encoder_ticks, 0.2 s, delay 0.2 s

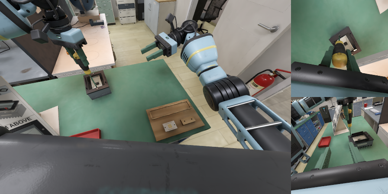R joints 92 0 -29 43 -74 102 -75, 566 27 247, -45 85 -26, 88 47 0, 50. L joints 127 51 -90 96 -79 101 -151, 505 300 239, -1 0 -100, 28 96 0, 33. Torso joints 447. Base. Head 4 55. Camera 162 5 490, 58 4 -82, 6 -100 0
3090,2052,1720,2534,1212,3208,1196,50,3495,2631,1021,3136,1149,3198,334,33,447,0,0,2048,2090,2671

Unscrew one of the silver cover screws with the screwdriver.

3091,2051,1720,2530,1211,3208,1194,50,3491,2634,1015,3140,1146,3190,626,0,447,0,0,2048,2089,2670
